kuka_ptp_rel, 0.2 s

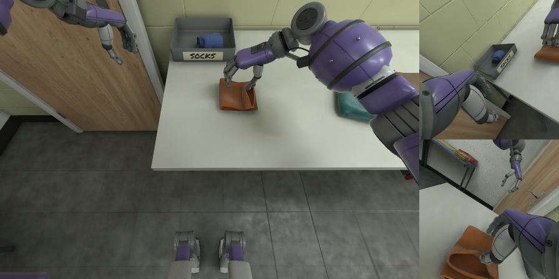R joints 86 35 -53 75 97 -71 -58, 570 -97 868, 2 15 -99, 11 98 15, 47, tips 15 16 124, 21 78 125, 4 78 125, -12 78 122. L joints 123 58 -97 94 83 -51 14, 602 243 953, 0 1 -100, -91 42 0, 42, tips 15 -18 124, 21 -76 125, 4 -76 125, -12 -76 122. Torso joints 391. Base. Head 0 62. Camera 163 0 1251, 47 0 -88, 0 -100 0

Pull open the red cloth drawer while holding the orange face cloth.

R: PTP_REL {A1 2.14, A2 0.27, A3 -0.57, A4 2.25, A5 -1.86, A6 -0.99, A7 5.36}
R: GRIP(46.9)
L: PTP_REL {A1 -0.02, A2 -0.05, A3 0.00, A4 -0.08, A5 0.03, A6 0.01, A7 -0.04}
L: GRIP(42.5)
